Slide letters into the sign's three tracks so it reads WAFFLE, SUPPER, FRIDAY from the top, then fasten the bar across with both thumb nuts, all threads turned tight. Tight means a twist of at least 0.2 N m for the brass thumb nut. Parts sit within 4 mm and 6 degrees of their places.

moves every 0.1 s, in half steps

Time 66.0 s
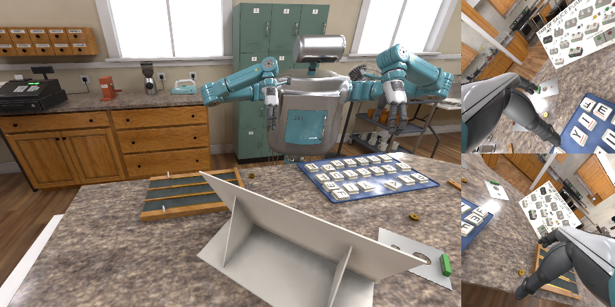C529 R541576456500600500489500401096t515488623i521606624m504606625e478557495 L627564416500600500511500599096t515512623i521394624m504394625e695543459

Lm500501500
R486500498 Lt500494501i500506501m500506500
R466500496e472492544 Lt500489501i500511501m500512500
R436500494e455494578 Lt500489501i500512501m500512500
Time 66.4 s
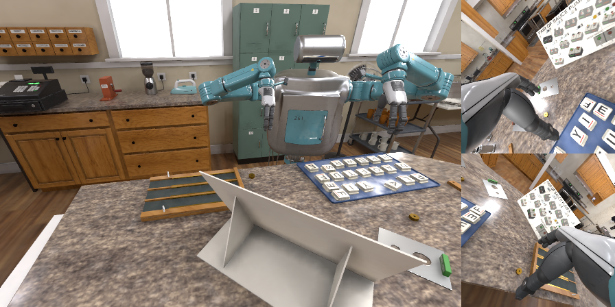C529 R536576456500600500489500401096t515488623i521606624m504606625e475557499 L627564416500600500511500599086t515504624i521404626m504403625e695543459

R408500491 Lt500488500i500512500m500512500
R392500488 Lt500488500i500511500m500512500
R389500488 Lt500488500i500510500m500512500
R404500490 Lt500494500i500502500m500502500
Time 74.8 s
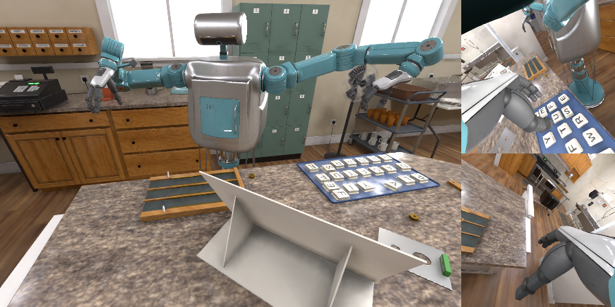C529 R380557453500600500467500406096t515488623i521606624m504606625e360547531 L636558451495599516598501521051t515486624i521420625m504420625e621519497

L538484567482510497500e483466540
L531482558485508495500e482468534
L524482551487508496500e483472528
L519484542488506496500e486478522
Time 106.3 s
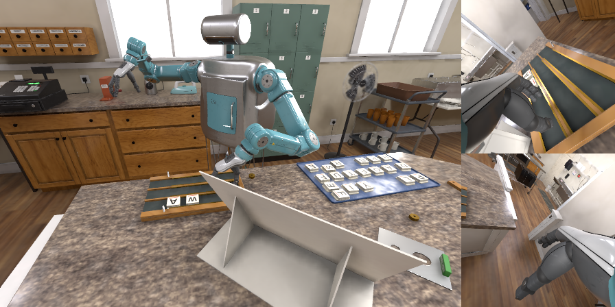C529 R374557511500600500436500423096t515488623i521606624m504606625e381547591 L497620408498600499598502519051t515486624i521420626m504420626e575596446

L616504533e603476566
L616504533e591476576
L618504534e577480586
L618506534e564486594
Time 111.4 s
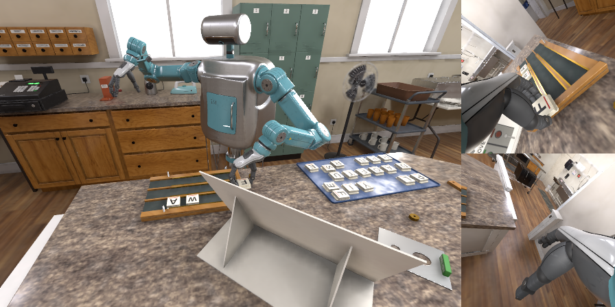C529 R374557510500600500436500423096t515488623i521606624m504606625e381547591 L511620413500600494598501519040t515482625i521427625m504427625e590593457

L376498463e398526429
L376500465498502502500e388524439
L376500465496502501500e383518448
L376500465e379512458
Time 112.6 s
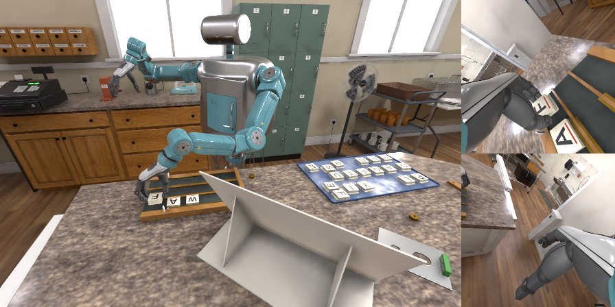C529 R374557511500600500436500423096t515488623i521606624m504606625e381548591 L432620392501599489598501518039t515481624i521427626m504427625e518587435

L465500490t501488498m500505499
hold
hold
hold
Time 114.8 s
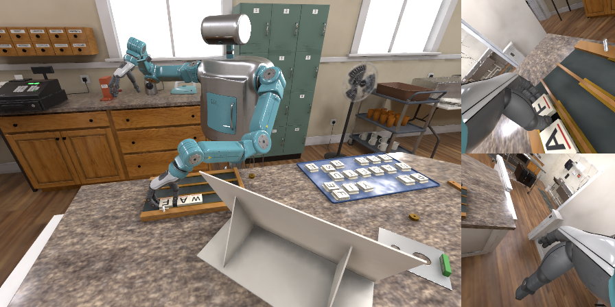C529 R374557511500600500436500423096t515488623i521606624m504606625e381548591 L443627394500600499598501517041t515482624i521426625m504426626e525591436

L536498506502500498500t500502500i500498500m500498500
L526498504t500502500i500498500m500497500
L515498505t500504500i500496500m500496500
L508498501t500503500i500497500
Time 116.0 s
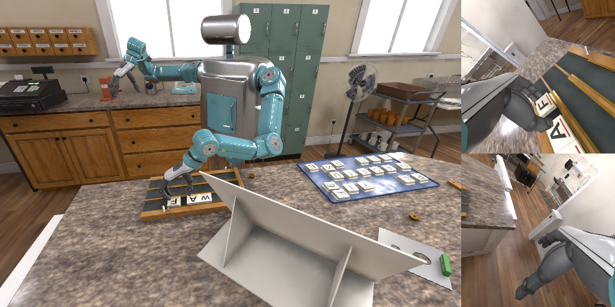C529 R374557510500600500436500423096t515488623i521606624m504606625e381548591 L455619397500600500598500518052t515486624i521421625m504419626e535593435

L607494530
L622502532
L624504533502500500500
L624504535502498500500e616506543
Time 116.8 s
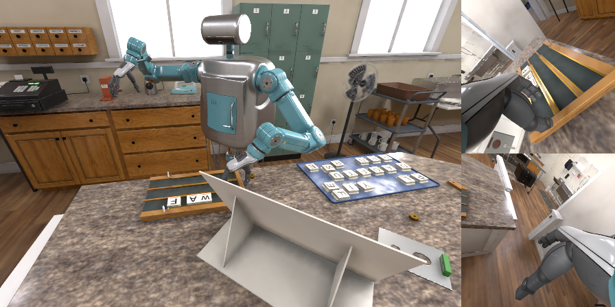C529 R374557510500600500436500423096t515488623i521606624m504606625e381547591 L508620410499600499598501520052t515486624i521420625m504419626e583595452

L624504533e587480587
L624504533e570482593
L624504533500498498500e555486598
L624504533e541488598
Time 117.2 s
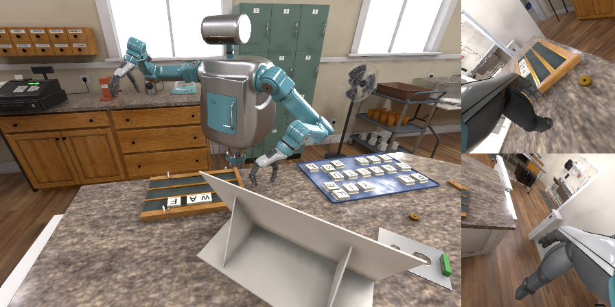C529 R374557511500600500436500423096t515488623i521606624m504606625e381547591 L534621417498600499598502521052t515486624i521420625m504419626e599592471

L624504533
L626504533
L626504533502498498500
L626506533
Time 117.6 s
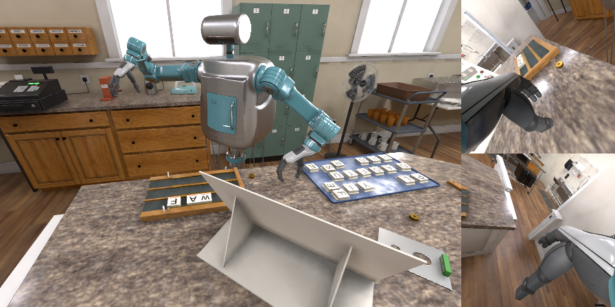C529 R374557511500600500436500423096t515488623i521606624m504606625e381547591 L558621423499600499598502521052t515486624i521420625m504419626e605588490

L626506533500498500500
L626504533500498500500
L626504533
L628504533500496498500
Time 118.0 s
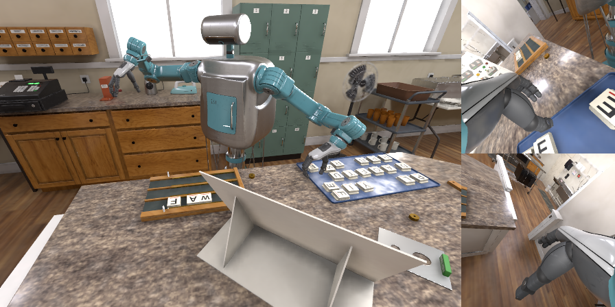C529 R374557511500600500436500423096t515488623i521606624m504606625e381547591 L587622431498600499597502522052t515486624i521420625m504419626e607584501

L628506535
L626504535
L626504533502498500500
L628504533
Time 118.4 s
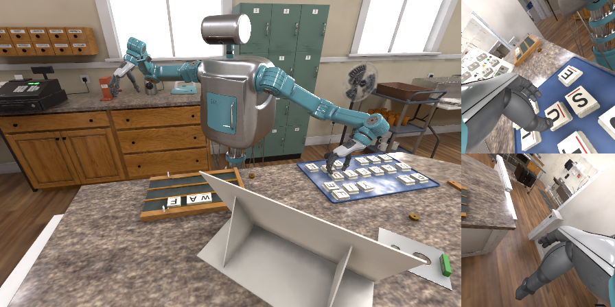C529 R374557511500600500436500423096t515488623i521606624m504606625e381547591 L614622438497600500597503524052t515486624i521420625m504419626e610578503

L626504535
L626504535500498498500
L620504534
L597504528500498498500
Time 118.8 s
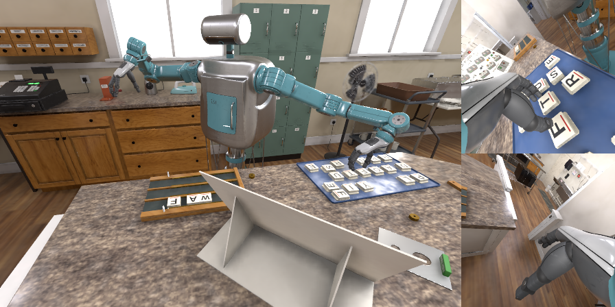C529 R374557511500600500436500423096t515488623i521606624m504606625e381547591 L640623444497600499597503524052t515486624i521420625m504419626e615570495

L567504521500498498500
L537502512
hold
hold
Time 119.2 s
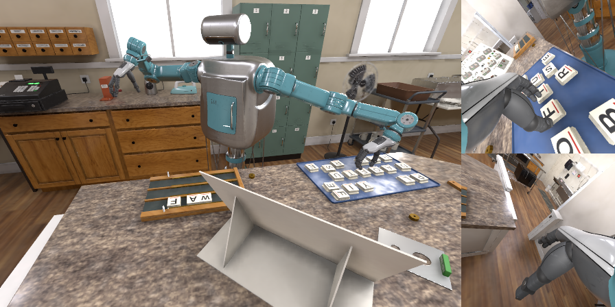C529 R374557511500600500436500423096t515488623i521606624m504606625e381547591 L646623446497600499597503525052t515486624i521420625m504419626e617567489

hold
L502502500
hold
hold
hold
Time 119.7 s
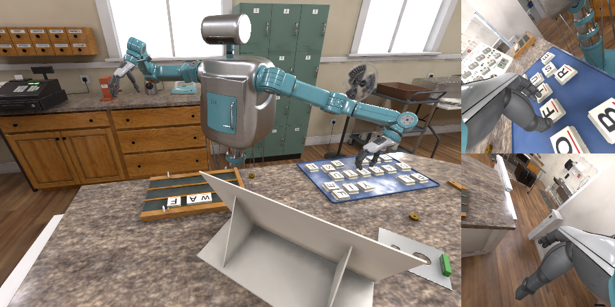C529 R374557511500600500436500423096t515488623i521606624m504606625e381547591 L646623446498600500597502525052t515486624i521420625m504419626e617567489

L500514502
L500528502500498500500
L500532500
L500530498t500497500i500503500m500504499
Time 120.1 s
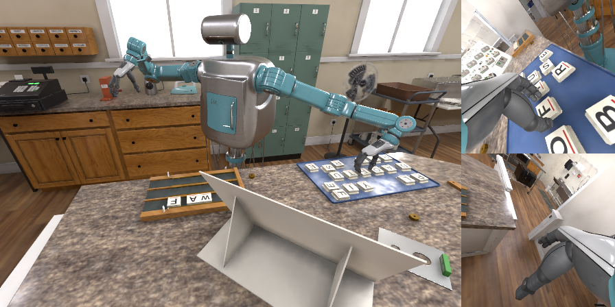C529 R374557511500600500436500423096t515488623i521606624m504606625e381547591 L646628446498600500597502526052t515486624i521420625m504419626e616568488

L500524500t500495500i500505500m500506499
L500516500t500495500i500505500
L502508500t500495500i500505500m500505500
Lt500494499m500502500
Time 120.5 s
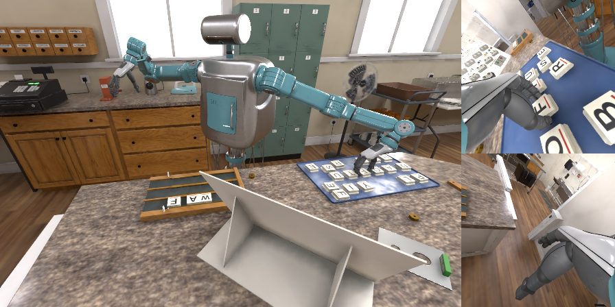C529 R374557511500600500436500423096t515488623i521606624m504606625e381547591 L646631446497600499597503526042t515482625i521425625m504424625e616569486

Lt501480496i500512498m500506499
L500504500t503468490i500520494m500510497
L500492500t503470491
L500478500t502473492i499519495m500511497
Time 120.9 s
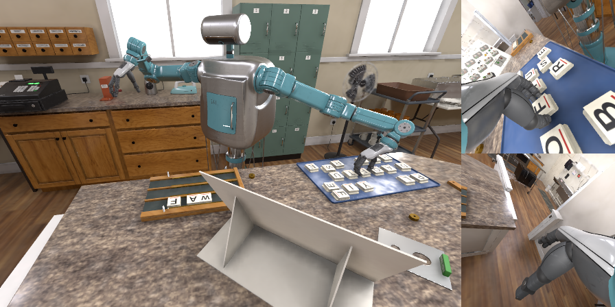C529 R374557511500600500436500423096t515488623i521606624m504606625e381547591 L646630446497600499597503526038t515479624i522426625m504425625e616569487

L488462496t502476494i499517496m500509498
L471456493t502480495i499514497m500508498
L436468483498502500500t501483496i500512498m501506499
L405486474t501486497i500510498m501505499
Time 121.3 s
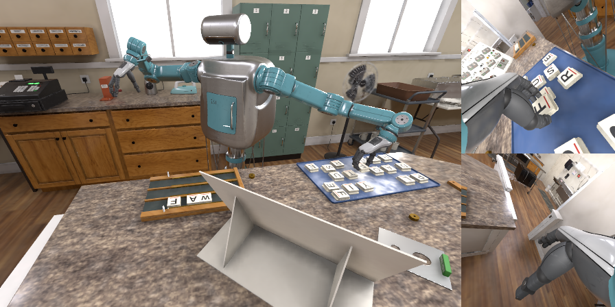C529 R374557511500600500436500423096t515488623i521606624m504606625e381547591 L639622444499600499597502525039t515480624i521426625m504426625e615570495

L385496471t501488498i500509499e475536553
L380498468498500502500t501489498m500505499
L378498468498502502500i499508499
L378498468498502502500t501488498
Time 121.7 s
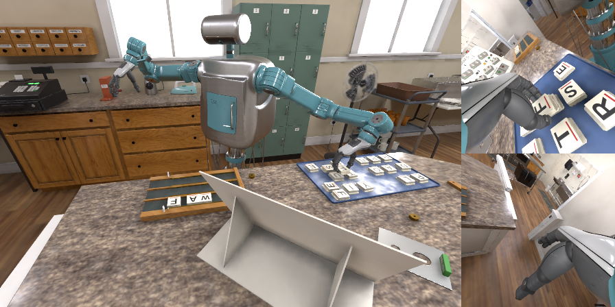C529 R374557511500600500436500423096t515488623i521606624m504606625e381547591 L618622439499600498597501525039t515480624i521427625m504426625e610578504

L378498466m500504499
L380498466498500502500
L380498468496502501500
L378498468
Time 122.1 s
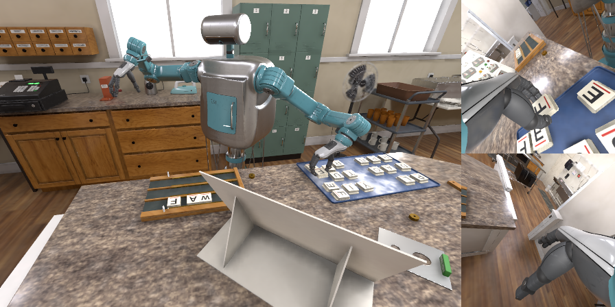C529 R374557511500600500436500423096t515488623i521606624m504606625e381547591 L588621432500600497597501524040t515481624i521426625m504426625e606584504

L378498466
L380498466498502502500
L380498466
L378498466498500502500
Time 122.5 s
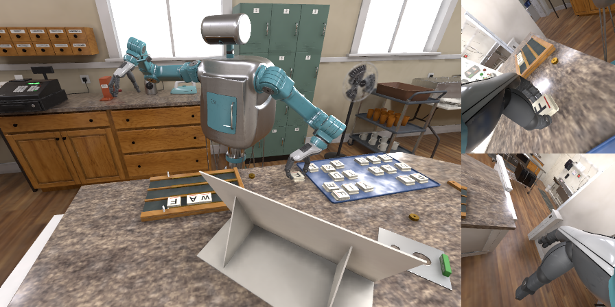C529 R374557511500600500436500423096t515488623i521606624m504606625e381547591 L562621425500600496597501522040t515481624i521426625m504426625e604589495

L378498466496500501500
L378498466496502501500
L380498464
L380498464498502502500
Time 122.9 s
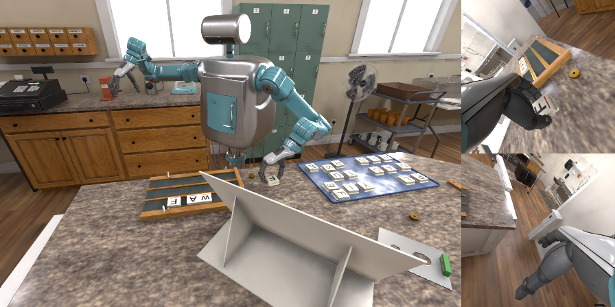C529 R374557511500600500436500423096t515488623i521606624m504606625e381547591 L536620418499600494598502522040t515481624i521426625m504426625e600592478

L378498466
L378498466496502499500e441518403
L380500464e426520409
L380500464e412520419
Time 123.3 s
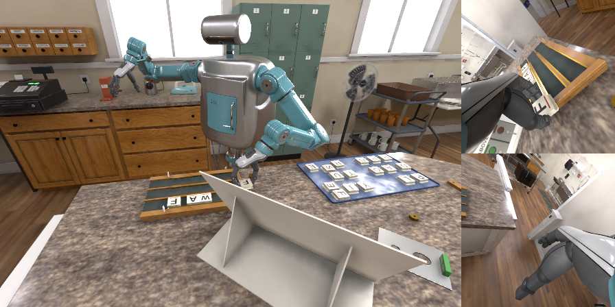C529 R374557511500600500436500423096t515488623i521606624m504606625e381547591 L510620412500600493598502520040t515481624i521426625m504426625e588596457

L380500464498500502500e402520431
L380500466496502501500e392518442
L380502466
L378502464
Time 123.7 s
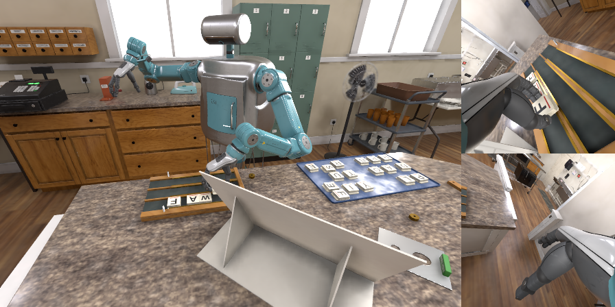C529 R374557511500600500436500423096t515488623i521606624m504606625e381547591 L484620405499600491598502519040t515481624i521426625m504426625e565599444

L378502464496500499500
L380500466
L380500466496502499500
L378502464
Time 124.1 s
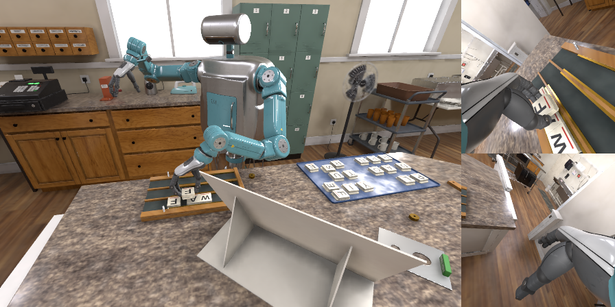C529 R374557511500600500436500423096t515488623i521606624m504606625e381547591 L457620398500599490598502519040t515481624i521426625m504426625e540597438

L380502464496502499500
L386502467
L409502473
L436502479496500499500
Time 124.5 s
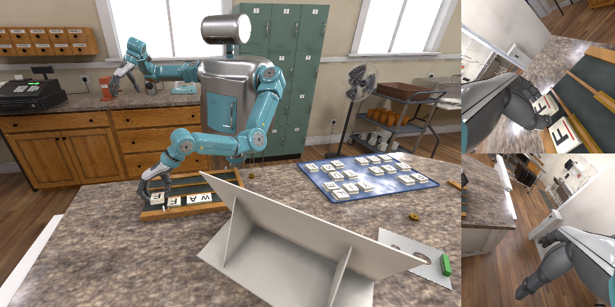C529 R374557510500600500436500423096t515488623i521606624m504606625e381547591 L435620393500599489598502518040t515481624i521426625m504426625e517587435

L468502487
hold
hold
hold
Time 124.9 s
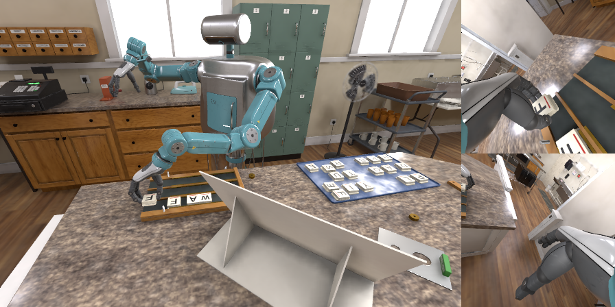C529 R374557510500600500436500423096t515488623i521606624m504606625e381547591 L429620391500599488598502518040t515481624i521426625m504426625e513584436

hold
hold
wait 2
L502514500
L502526502502500500500
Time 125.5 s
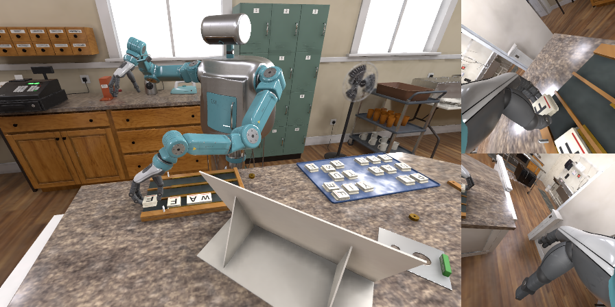C529 R374557511500600500436500423096t515488623i521606624m504606625e381547591 L430622391500599488598502518040t515481624i521426625m504426625e513585436

L502528502
L502520502
L503514509
L502508512502500500500
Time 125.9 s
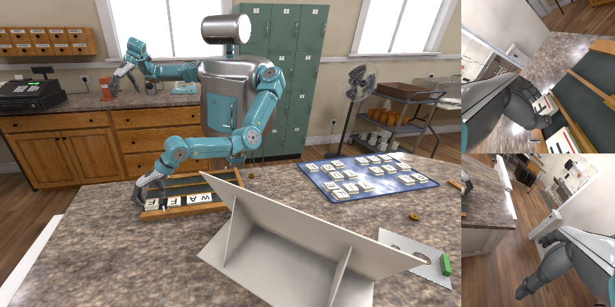C529 R374557511500600500436500423096t515488623i521606624m504606625e381547591 L430626392500599488598502518040t515481624i521426625m504426625e514586437

L507506507512500502500
L514508500520500503500
L520508499518500503500
L526506500510500502500
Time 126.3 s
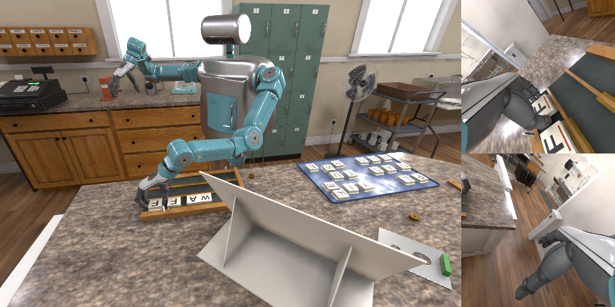C529 R374557510500600500436500423096t515488623i521606624m504606625e381547591 L433627392498600499598502518040t515480624i521426625m504426625e515586436

L534502504504500501500
L540502505t502491499i500506499
L542500505500500498500t500497500i500502500m500501500
L541500507501502496500t499500500i500499500m500499500
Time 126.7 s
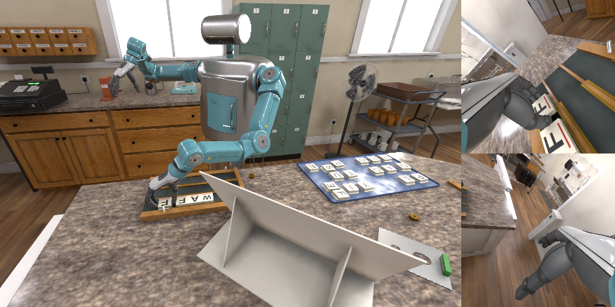C529 R374557511500600500436500423096t515488623i521606624m504606625e381547591 L441627393498600500598502518040t515481625i521426626m504426625e523591436

L539500508501502496500t499501500i500498500m500498500
L533500507t500501500i500498500m500498500
L524498504t500502500i500498500m500498500
L516498503t500504500i500497500m500496500
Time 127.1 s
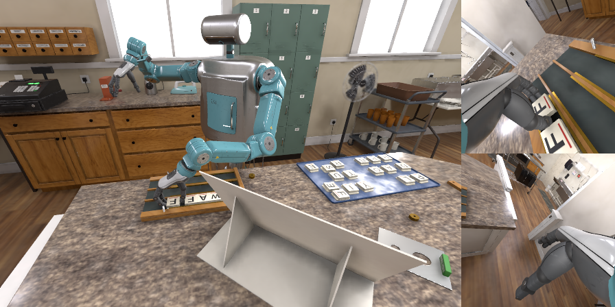C529 R374557511500600500436500423096t515488623i521606624m504606625e381547591 L448627395500600500598500517045t515483625i521423626m504423625e529593436

L508498501m500498500
hold
hold
hold
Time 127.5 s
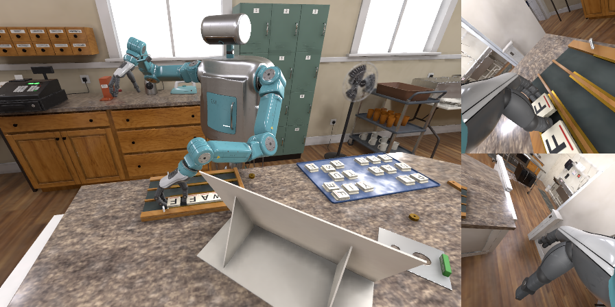C529 R374557511500600500436500423096t515488623i521606624m504606625e381547591 L449627395500600500598500517050t515486625i521421626m504421625e530593436

L500488500t500501500i500498500m500499500
L504474501
L520466503500498500500i500499500
L541464507
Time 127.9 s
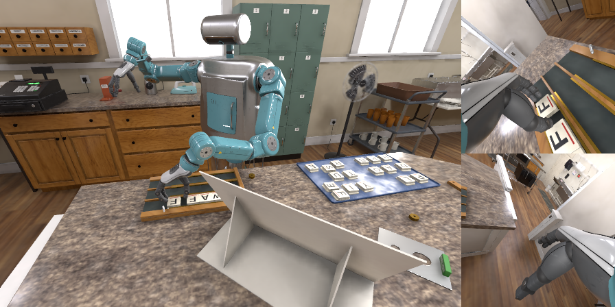C529 R374557511500600500436500423096t515488623i521606624m504606625e381547591 L452621395500600500598500518052t515486625i521420626m504420625e531593435

L577478513500494500500
L607492518500492500500
L622502522500488498500e605528529
L624502522502484498500
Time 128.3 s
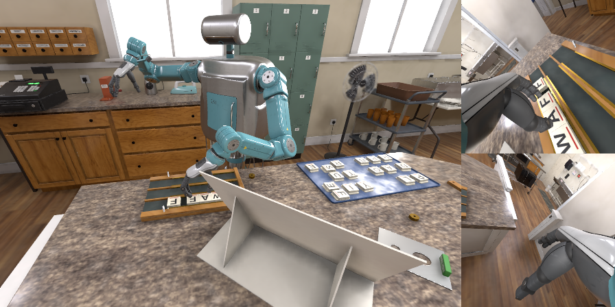C529 R374557510500600500436500423096t515488623i521606624m504606625e381547591 L474619399500600499597500526052t515486625i521420626m504420625e550598439

L624504522502482498500
L624504520502480498500
L624504520500476498500
L624502520500472498500e598498569
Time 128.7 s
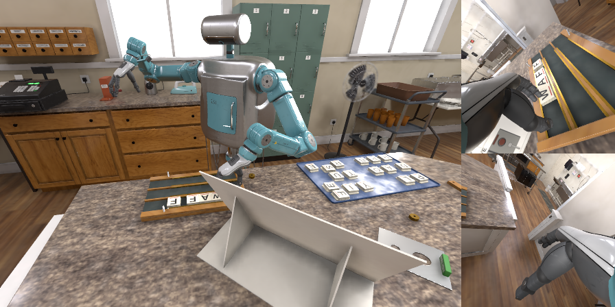C529 R374557510500600500436500423096t515488623i521606624m504606625e381547591 L501620403500600499591500541052t515486625i521420626m504420625e574599449

L622502520502470500500e586498579
L622504520502468498500e575496587
L624504520500466498500e563496596
L626504523500462498500e548498601
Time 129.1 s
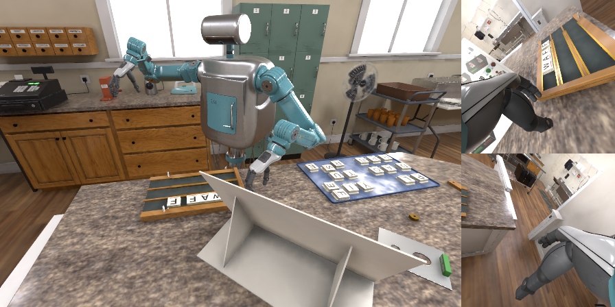C529 R374557511500600500436500423096t515488623i521606624m504606625e381547591 L527620407500600500579500562052t515486625i521420626m504420625e591598467

L626504523500460498500
L624504520500458498500
L625504518500456498500
L626504521500454498500
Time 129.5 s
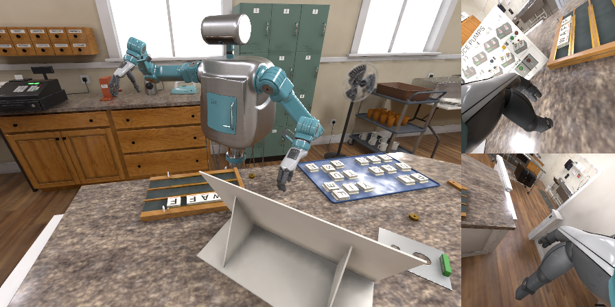C529 R374557511500600500436500423096t515488623i521606624m504606625e381548591 L554620411500600500556500583052t515486625i521420626m504420625e597597489

L626504521500452498500
L626504521500450498500
L626506521500446498500
L626506523500444498500
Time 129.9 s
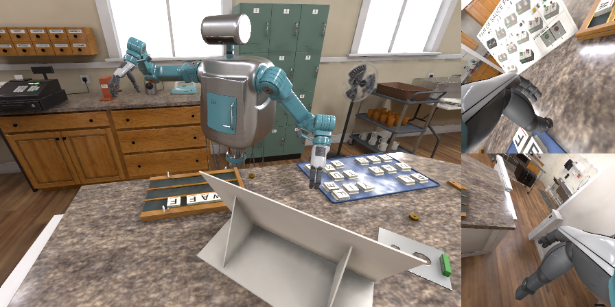C529 R374557511500600500436500423096t515488623i521606624m504606625e381548591 L577621415501600500527500596052t515486625i521420626m504420625e596596504

L626504523500444498500e484502538
L626504521500442498500e484504524
L626504521500440498500e488504514
L626504523500438498500e493504505
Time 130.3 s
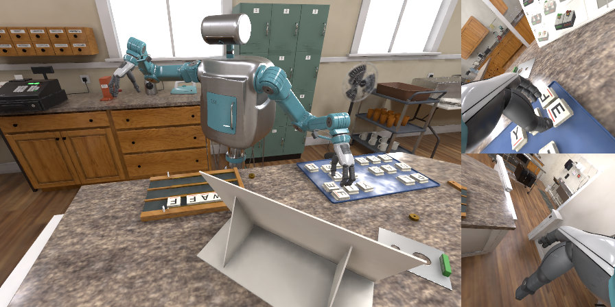C529 R374557510500600500436500423096t515488623i521606624m504606625e381547591 L608621420501600500479500598052t515486625i521420626m504420625e593596510

L624504522500436498500
L624504520500436498500
L624504520498434498500
L626504523498432498500
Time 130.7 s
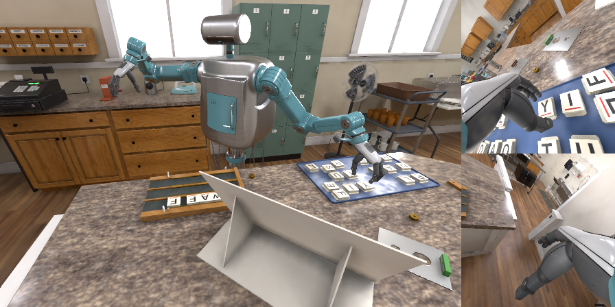C529 R374557511500600500436500423096t515488623i521606624m504606625e381547591 L631622423501600500441500581052t515486625i521420626m504420625e593597508

L624502522500430498500
L624502520500428498500
L622504520498426498500
L620504520498426498500
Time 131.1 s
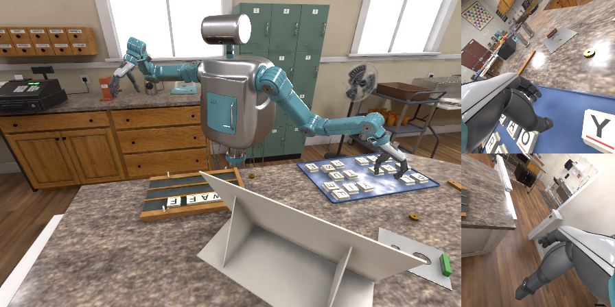C529 R374557510500600500436500423096t515488623i521606624m504606625e381547591 L661622428501600500406501534052t515486625i521420626m504420625e597596497

L618504519500428498500
L612502518501430496500
L589502515501444496500
L559502510501460496500
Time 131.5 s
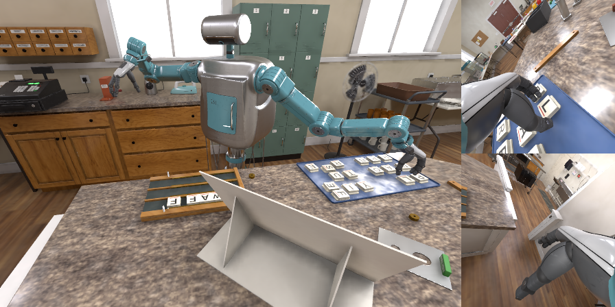C529 R374557510500600500436500423096t515488623i521606624m504606625e381547591 L682622432501600500401501490052t515487625i521420626m504420625e604588481

L529502507500478498500
L510502502
hold
hold
hold
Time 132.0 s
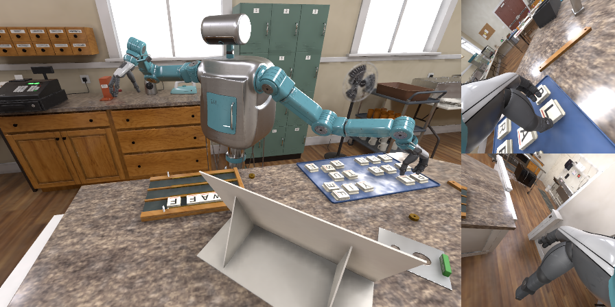C529 R374557511500600500436500423096t515488623i521606624m504606625e381547591 L684623432502600500401502483052t515487625i521420626m504420625e606586477

hold
hold
L500514500
L498528500
L498534500
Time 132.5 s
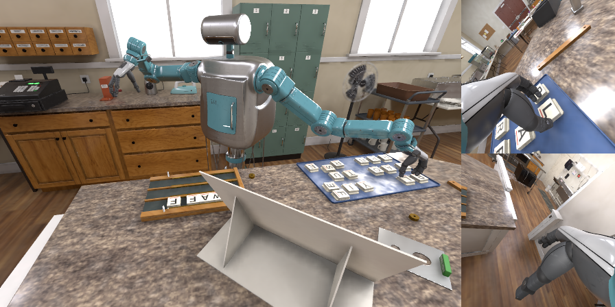C529 R374557511500600500436500423096t515488623i521606624m504606625e381547591 L684625432502600501401502484052t515487625i521420626m504420625e605587477

L500532500t501497500i500503500m500503500
L500524500t501495500i500505500m500505500
L500516500t500495500i500505500
L500508500t500495500i500505500m500505500
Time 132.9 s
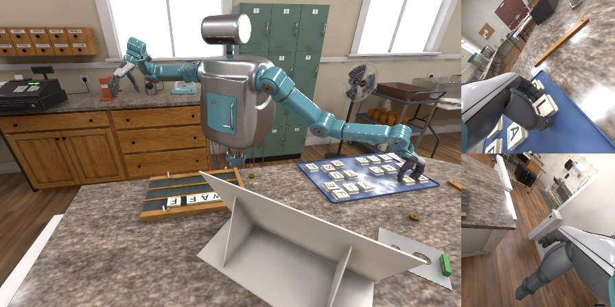C529 R374557511500600500436500423096t515488623i521606624m504606625e381547591 L684631432502600500401502484044t515483625i521424626m504424625e604588477

Lt500497499m500501500
L500506502500500500500t501485497i500510498m500505499
L500504502t502473493i500517496m500508498
L500492500t502472492i500518495m500509497
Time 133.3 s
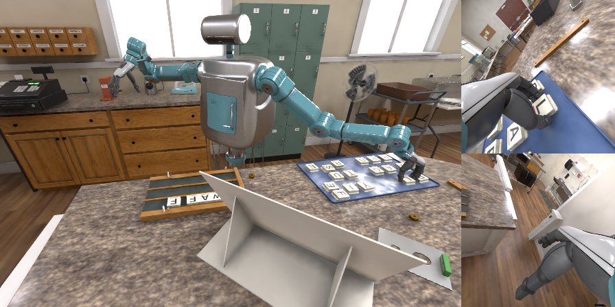C529 R374557511500600500436500423096t515488623i521606624m504606625e381547591 L684631432503600501401503484040t515480624i521426625m504425625e604588477

L498478500t502474494m500510498
L489462494t502477494i499516496m500509498
L472456485500502502500t502479495i499514497m500508498
L440468470500504502500t502483497i499511498m500506499
